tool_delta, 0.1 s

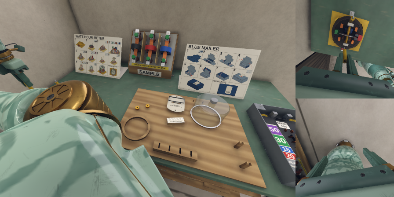R 216 928 -247, -1 100 0, -13 0 -99, 110. L -574 315 428, 0 100 1, 97 0 -25, 13. Base. Head 58 44. Camera 1369, 0 69 72, 100 0 0

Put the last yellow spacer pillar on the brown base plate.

L500500505500500500487 B500500500
